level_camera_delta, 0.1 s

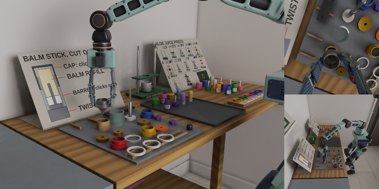R -138 322 1115, -1 100 -1, 100 0 -3, 55. Base. Camera 441, 0 26 97, 100 -1 0

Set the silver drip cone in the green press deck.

R501488503500500500491 B500500500
